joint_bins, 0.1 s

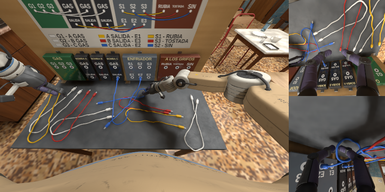R joints 74 15 -102 73 -27 -12 -4, 523 -4 32, 40 53 -75, -79 61 0, 7, tips 0 -12 146, 0 12 147. L joints 145 60 -127 130 -76 16 55, 339 364 244, 20 -4 -98, 17 99 0, 27, tips 0 22 146, 0 -22 147. Torso joints 530. Base. Head 0 54. Camera 93 2 569, 58 0 -81, 0 -100 0

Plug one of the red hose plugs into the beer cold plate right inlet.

128 128 128 128 128 128 128 1 128 129 128 128 127 128 128 128 128 128 128 128 128 55 128 128 128 128 128 128 128 128 128 128 128 128
